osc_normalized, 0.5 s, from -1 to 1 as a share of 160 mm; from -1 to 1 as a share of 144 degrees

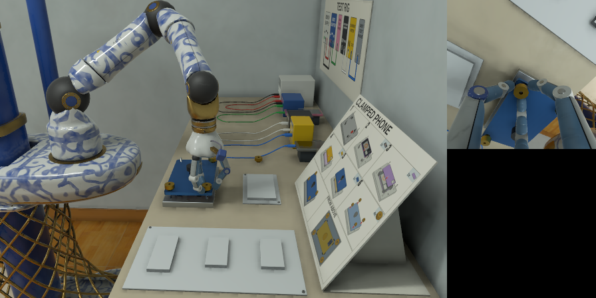R 451 -151 58, 1 0 -100, -100 0 -1, 27, tips 0 -22 146, 19 10 146, -18 11 146. Base. Camera 532 -991 505, -4 92 -38, 100 4 -1

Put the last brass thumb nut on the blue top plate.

[0.060, 0.099, 0.169, 0.001, 0.001, 0.075, 0.48, 0.000, -0.022, 0.000, 0.020, 0.010, 0.000, -0.022, 0.010, 0.003, 0.000, 0.000, 0.000]
